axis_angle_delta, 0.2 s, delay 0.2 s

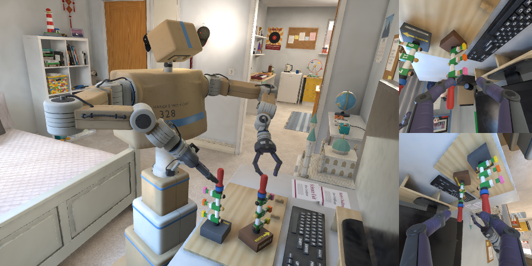R 426 -127 1055, 27 67 -69, -93 36 0, 55, tips 0 -36 146, 0 35 146. L 472 174 983, 54 -48 -70, 66 75 0, 41, tips 0 29 146, 0 -29 147. Base. Camera 939 -695 1464, -67 66 -33, 69 72 5

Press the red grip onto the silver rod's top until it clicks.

done
